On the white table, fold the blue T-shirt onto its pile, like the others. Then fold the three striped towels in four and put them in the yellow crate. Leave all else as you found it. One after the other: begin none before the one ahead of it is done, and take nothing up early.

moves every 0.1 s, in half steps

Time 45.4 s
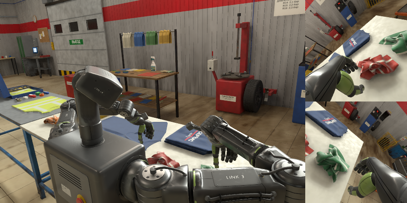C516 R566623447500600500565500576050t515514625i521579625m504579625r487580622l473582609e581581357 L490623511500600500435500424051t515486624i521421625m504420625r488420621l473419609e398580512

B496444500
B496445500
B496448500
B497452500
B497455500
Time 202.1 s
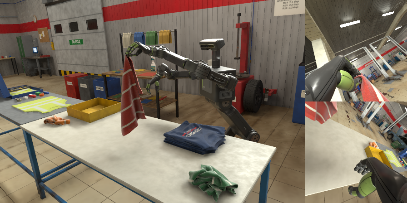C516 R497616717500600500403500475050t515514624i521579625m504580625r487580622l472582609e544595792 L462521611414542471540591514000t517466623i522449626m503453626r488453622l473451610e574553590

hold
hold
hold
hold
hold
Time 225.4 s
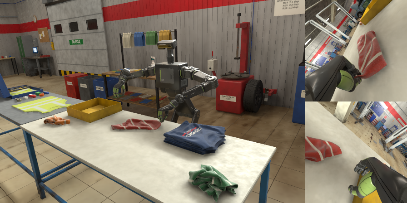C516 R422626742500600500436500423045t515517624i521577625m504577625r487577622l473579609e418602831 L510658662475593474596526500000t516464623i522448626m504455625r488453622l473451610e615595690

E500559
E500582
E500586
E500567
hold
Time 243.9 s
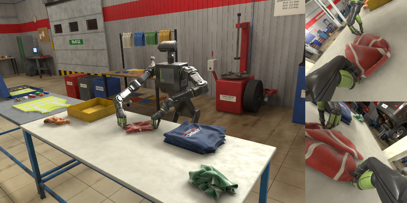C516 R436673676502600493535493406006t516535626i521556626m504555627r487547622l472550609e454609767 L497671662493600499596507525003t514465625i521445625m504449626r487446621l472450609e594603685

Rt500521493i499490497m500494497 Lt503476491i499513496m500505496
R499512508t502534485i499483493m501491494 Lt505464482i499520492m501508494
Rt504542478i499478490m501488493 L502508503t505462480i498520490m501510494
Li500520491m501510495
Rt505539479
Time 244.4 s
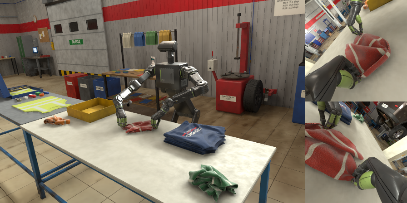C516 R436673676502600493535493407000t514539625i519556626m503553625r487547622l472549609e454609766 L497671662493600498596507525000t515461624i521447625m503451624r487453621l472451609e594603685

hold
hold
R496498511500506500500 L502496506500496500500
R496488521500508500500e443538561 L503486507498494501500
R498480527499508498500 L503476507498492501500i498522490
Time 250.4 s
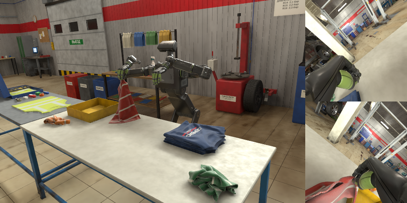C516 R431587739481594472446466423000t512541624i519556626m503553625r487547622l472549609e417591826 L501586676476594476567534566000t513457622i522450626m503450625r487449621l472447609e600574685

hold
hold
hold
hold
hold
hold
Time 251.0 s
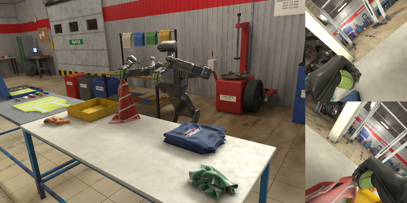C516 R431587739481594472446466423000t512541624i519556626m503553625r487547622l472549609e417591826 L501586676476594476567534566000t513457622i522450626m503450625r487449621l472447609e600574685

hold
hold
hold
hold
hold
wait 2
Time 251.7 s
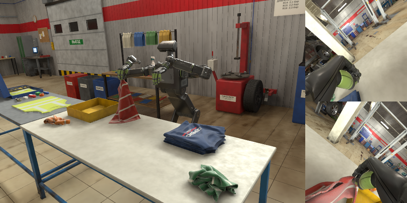C516 R431587739481594472446466423000t512541624i519556626m503553625r487547622l472549609e417591826 L501586676476594476567534566000t513457622i522450626m503450625r487449621l472447609e600574685

R500520516502500499500 L502510503503500498500t499501500i500501500l500499500
R497546528506500498500 L504522505505498493500t499508501i501494501m499493501r500493501l499493501e500496500
R496556534506500498500 L502526506505498493500t499520502i500484501m500484501r500482501l498484501e497498500
R496554534505500496500 L501524507506498495500t500525501i500477501m500474501r500478501l500481500
R495554532505500496500 L502524506508498494500m501481500r500485499l502482499
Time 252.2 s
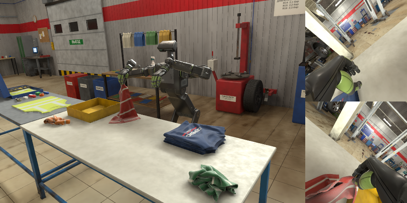C516 R430600746483596476445470422000t512541624i519556626m503553625r487547622l472549609e418596836 L502592677481596481567527569033t512478624i522432627m503429626r487429623l471429610e600575685

R495554532505500496500 L504524505507498492500t501509500i499488498r500490499l502490499
R495554532505500496500 L504526505505498493500m501497499l501494499
R496554534505500496500 L502526506506498495500t501501500i499497499
R498552532505500496500 L502524506508498494500t501500500
R498552530503500498500 L504524505508498494500
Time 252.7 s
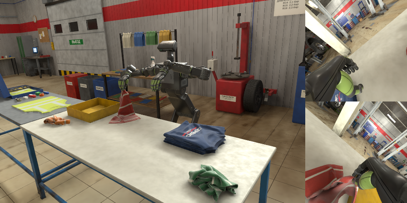C516 R428616755486597480445475420000t512541624i519556626m503553625r487547622l472549609e421598851 L502599678487598487567518572045t513484623i521424625m504423625r487423622l472421609e598576684

R497554525505500496500 L504522505506498495500t501500501
R496554521505498496500 L507520505505498493500t501500501
R497554518506496498500 L507520505505498493500
R498554517506496498500 L505520506505498496500
R498554517505496496500 L505520506505498496500
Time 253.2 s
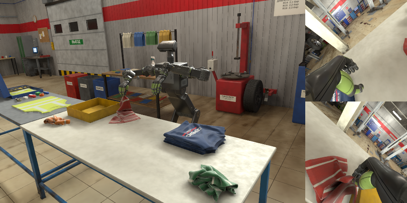C516 R427631760489598484446481418000t512540624i519556626m503553625r487547622l472549609e424598862 L503606679493599492567511574045t514484624i521424625m504423625r487423622l472421609e597578684

R498554517505496496500 L508520507506498495500
R498554517505496496500 L508520507506498495500
R498554517505496496500 L507520505506498495500
R498552517506496498500 L505522506506498495500
R498552517506496498500 L505522506505498496500
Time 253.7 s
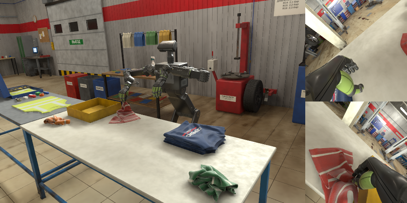C516 R427647765493599489449487415000t512540624i519556626m503553625r487547622l472549609e427597867 L505612681498600498565503576045t514484624i521424625m504423625r487423622l472421609e596580684

R498554517505498496500 L507520505505498496500
R498550517505498496500 L507518505506498495500
R499530511 L504510505
L502502503
hold
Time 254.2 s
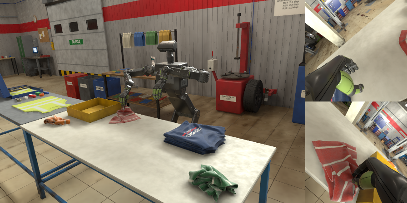C516 R426656768495599491450490414000t512540624i519556626m503553625r487547622l472549609e428598869 L506616682500600501565499576045t514484624i521424625m504423625r487423622l472421609e596581684

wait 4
R502496499
hold
hold
hold
Rt507533484i501481492m502493496r500503500l500503500
Rt504511494i501497497m501505499r500511501l498512502
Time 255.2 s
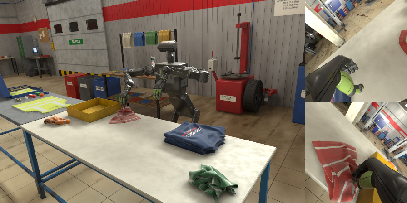C516 R426656768495599491450490414000t514541624i523555626m503553625r487548622l472550609e428598868 L506616682500600501565499576045t514484624i521424625m504423625r487423622l472421609e596581684

Rt501484500i499515500m501518500r499522502l499523501
Rt500474501i496521501m500522501r500521500l501521500
Rt502472501i497521500m500518501r501514499l501514499
Rt501487500i499510499m500508500r501509499l502509499
Rr500507499l501506499
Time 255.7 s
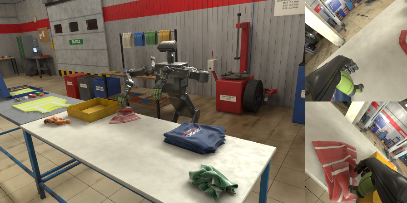C516 R426656768495599491450490414047t515515624i521577625m504577626r487573622l472576610e428598868 L506616682500600501565499576045t514484624i521424625m504423625r487423622l472421609e596581684

Rt500501500
Ri500499500r500502500
hold
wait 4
R503496500
R503492500
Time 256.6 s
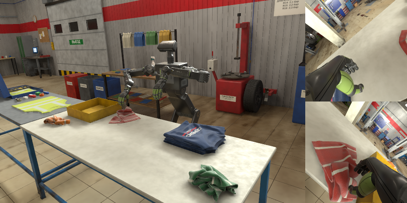C516 R426655768495600491450490414045t515516624i521576625m504577625r487578622l473579609e428598868 L506616682500600501565499576045t514484624i521424625m504423625r487423622l472421609e596581684

R503484500
R501478502
R501474502
R503468500
R503456500
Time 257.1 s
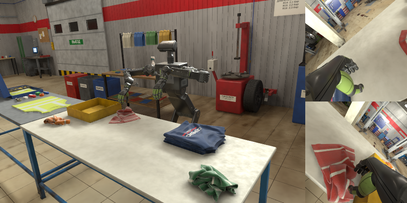C516 R426649768495600491450490414045t515516624i521576625m504577625r487578622l473579609e428596869 L506616682500600501565499576045t514484624i521424625m504423625r487423622l472421609e596581684

R501442502
R502432503
R504430502
R503430500
R503432500
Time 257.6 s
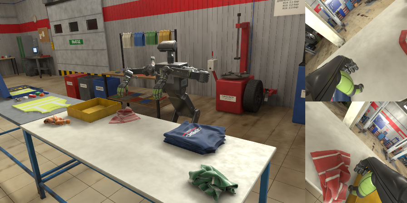C516 R426631768495599491450490414045t515516624i521576625m504577625r487578622l473580609e427592869 L506616682500600501565499576045t514484624i521424625m504423625r487423622l472421609e596581684

R503446500
R503474500
hold
R501498502
hold
B500498502
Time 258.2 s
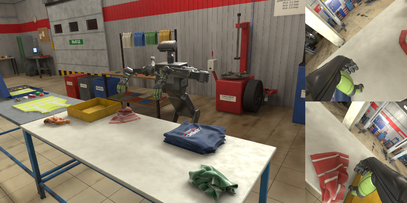C516 R426626768495600491450490414045t515516624i521576625m504577625r487578622l473580609e427592868 L506616682500600501565499576045t514484624i521424625m504423625r487423622l472421609e596581684

B499493508
B497485516
B495476525
B494468533
B493461540
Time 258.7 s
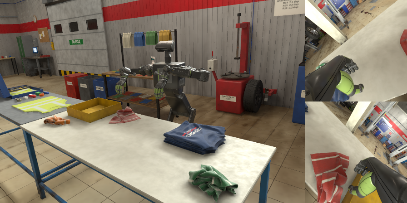C516 R422625766495599491458490410045t515516624i521576625m504577625r487578622l473580609e416591867 L509616688500600501558500582045t514484624i521424625m504423625r487423622l472421609e598581695

B492455546
B492450553
B492445558
B492442561
B491439563
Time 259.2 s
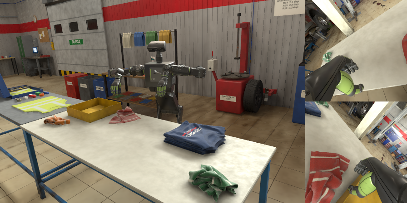C516 R411626762498599490478490403045t515516624i521576625m504577625r487578622l473580609e385592859 L513616703500600501539500592045t514484624i521424625m504423625r487423622l472421609e599581728

B491437565
B490436567
B491437566
B491438565
B491441561
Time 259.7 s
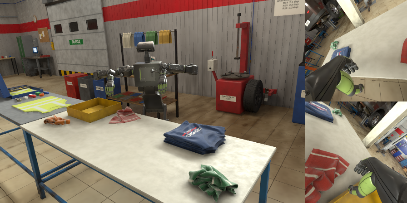C516 R400626754500599490503490401045t515516624i521576625m504577625r487578622l473580609e351592841 L513615723500600500515500599045t514484624i521424625m504423625r487423622l472421609e590581768

B491445557
B492450553
B493455548
B494461540
B495469533
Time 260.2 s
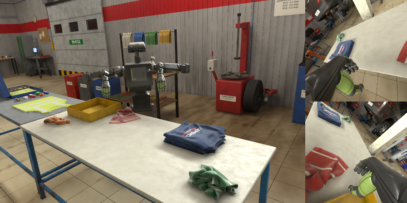C516 R393626746502599490521490403045t515516624i521576625m504577625r487578622l473580609e328592822 L510615736500600500497500600045t514484624i521424625m504423625r487423622l472421609e577581796

B496477525
B497484517
B498491508
hold
hold
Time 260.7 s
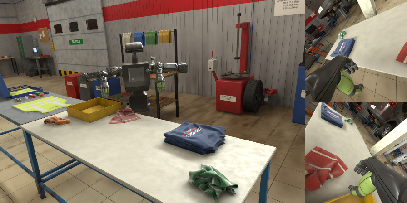C516 R392626744503599490525490404045t515516624i521576625m504577625r487578622l473580609e322592815 L509616739500600500492499600045t514484624i521424625m504423625r487423622l472421609e572581804

hold
hold
hold
E498500
E484500
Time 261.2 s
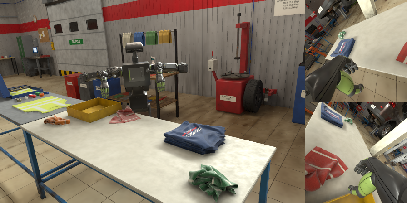C516 R392626744503599490525490404045t515516624i521576625m504577625r487578622l473580609e322592816 L509616739500600500492499600045t514484624i521424625m504423625r487423622l472421609e572581804

E467500
E458500
E466500
hold
hold
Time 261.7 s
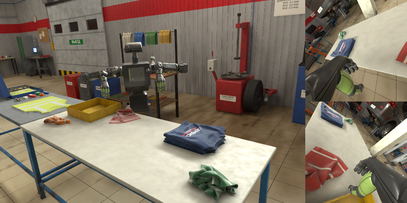C516 R392626744503599490525490404045t515516624i521576625m504577625r487578622l473580609e322592816 L509616739500600500492499600045t514484624i521424625m504423625r487423622l472421609e572581804

hold
hold
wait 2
R505512484502504500500 L476518496500494500500
R508526465504510500500 L451538489500490500500
R507534455504512502500 L439546486500488500500
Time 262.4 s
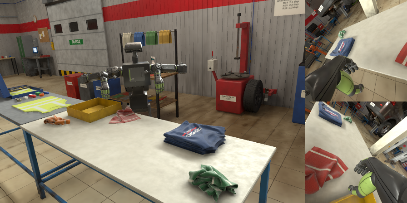C516 R393629740502600492522491403045t515516624i521576625m504577625r487578622l473580609e324596811 L504620738500600501489499599045t514484624i521424625m504423625r487423622l472421609e569583799

R505534456504510502500 L439544486500488500500
R507532457504510500500 L441542488498488500500
R507530461502512500500 L443542490498488498500
R507530461502512502500 L443542490498488498500e443514454
R507530457504510502500e528528464 L441544488500488500500
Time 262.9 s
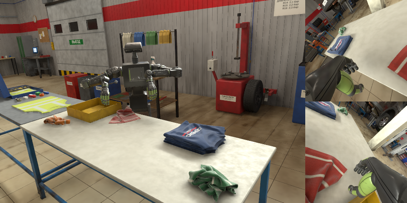C516 R395638728501600496511496401045t515516624i521576625m504577625r487578622l473580609e331606801 L487632733500600500477500597045t514484624i521424625m504423625r487423622l472421609e554588785

R507532457504510500500e528524468 L443542488500488500500
R507530457502512500500e528520470 L443542488498490500500
R507532459504512502500 L441546488498490500500
R509530459502510502500 L443544488498488500500
R512540469504508500500 L453548485502490502500
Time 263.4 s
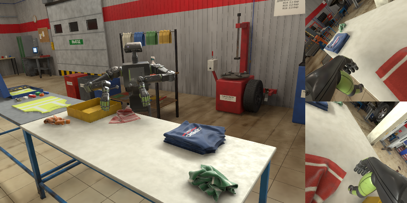C516 R396648716500600500501500400045t515516624i521576625m504577625r487578622l473580609e339612792 L471645729501600500466500594045t514484624i521424625m504423625r487423622l472421609e536594776

R514548477504508500500 L461552481504494504500
R517550479504508500500 L465554480504494502500
R519552481504508500500 L465556482504494502500
R519552481506508500500 L465556480504494504500
R517548483506508500500 L469550480504494504500
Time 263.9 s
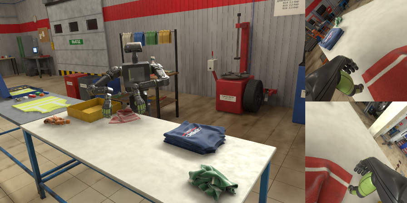C516 R401663710501600506493506400045t515516624i521576625m504577625r487578622l473580609e347619787 L460661723498600505461494592045t514484624i521424625m504423625r487423622l472421609e523604773

R509528489 L481530489
R504508498 L494508498
hold
hold
hold
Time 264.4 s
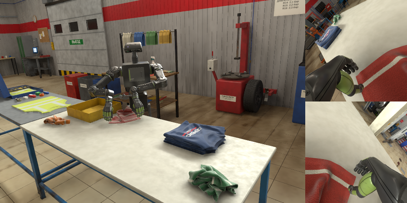C516 R402667709501600507491507401045t515516624i521576625m504577625r487578622l473580609e350621786 L457665722497600506459493591045t514484624i521424625m504423625r487423622l472421609e519606773

hold
hold
L504496500
hold
hold
hold
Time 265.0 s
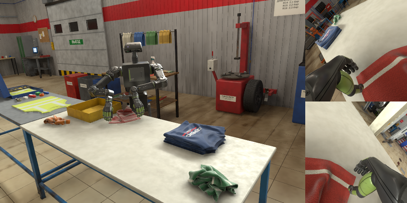C516 R402667708501600507491507401045t515516624i521576625m504577625r487578622l473580609e350621786 L458665721497600506459493591045t514484624i521424625m504423625r487423622l472421609e519606773

R502506502 L502508504
R502516502 L502518504
R504520502500500502500 L502522504e494508500
R504520502 L502520504e494502498
R504520502 L502520504e494508500
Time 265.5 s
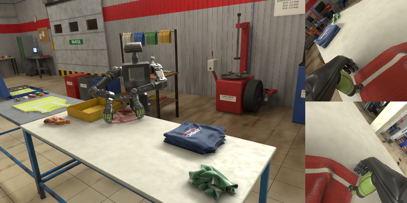C516 R402672708500600507491507401045t515516624i521576625m504577625r487578622l473580609e351623786 L458670722497600506459493591045t514484624i521424625m504423625r487423622l472421609e519607774

R502518502 L500518502
R502510504 L500510502
hold
Li500499500
Lt501499500
Rt500505500i500496500m500495500r500495500l500495500 L500504504t501495500i500504500m500505500r500505500l500506500
L500504506
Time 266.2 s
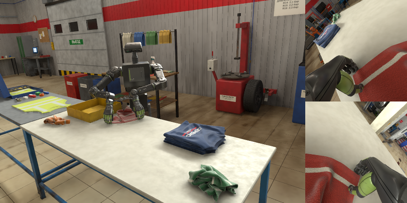C516 R402674708501600507491507401044t515517624i521576625m504576625r487576622l473578609e351624786 L458672722497600505459494591043t515483624i521425625m504425625r487424622l472422609e518609774

R502502506t500505500i500496500m500495500r500495500l500495500 L499504508t500495500m500505500r500505500l500506500
R503502510t500504500i500496500m500495500r500495500l500495500 L499504510t500495500i500504500m500505500r500505500l500505500
R501502510t500504500i500496500m500495500r500495500l500495500 L499504510t500495500i500505500m500505500r500505500l500505500
R501502510t500504500i500496500m500495500r500494500l500495500 L501504510t500495500m500505500r500505500l500505500
R503502510t500504500i500496500m500495500r500494500l500495500 L501504510t500495500i500505500m500505500r500505500l500505500
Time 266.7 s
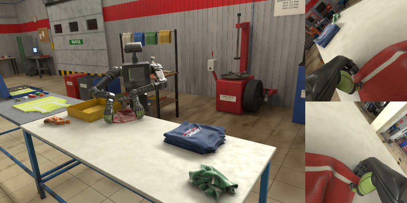C516 R402674710501600507491507401030t515524624i521571625m504567625r487567622l472570609e350624787 L457672723497600505459494591030t515476625i521429625m504433625r487432622l472431609e518609774

R503502510t500504500i500496500m500495500r500494500l500495500 L499504508t500495500i500505500m500505500r500505500l500505500
R501502508t500504500i500496500m500495500r500494500l500495500 L499504508t500494500i500505500m500505500r500505500l500505500
R501502508t500504500i500496500m500495500r500494500l500495500 L499504510t500494500i500505500m500505500r500505500l500505500
R501502510t500505500i500496500m500495500r500494500l500495500 Lt500494500i500505500m500505500r500505500l500505500
R501502510t500505500i500496500m500495500r500494500l500495500 L501504508t500494500i500505500m500505500r500505500l500505500
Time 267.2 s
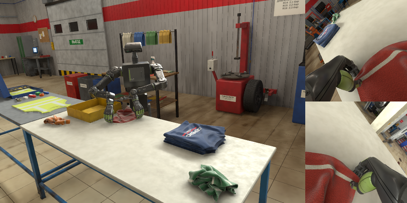C516 R403674711501600507491507401017t515530624i521565625m504560625r487558622l472561609e350624787 L456672724497600506459493591016t515469625i521436625m504441625r487441622l472440609e518609774

R501502508t500505500i500496500m500495500r500494500l500495500 L501504508t500493499i500505500m500505500r500505500l500505500
R501502508t500505500i500496500m500495500r500494500l500495500 L501504508t500493499i500505500m500506500r500505500l500505500
R501502508t500505500i500496500m500494500r500494500l500495500 L501504508t500493500i500505500m500506500r500505500l501505500
R501502508t500505500i500496500m500494500r500495499l501494500 Lt500496500i500506500m500506499r500506500l501505500
Rt500506500i500495500m500494499l501494500 L501504508t500499500i500506500m500508499r500506500l500505500
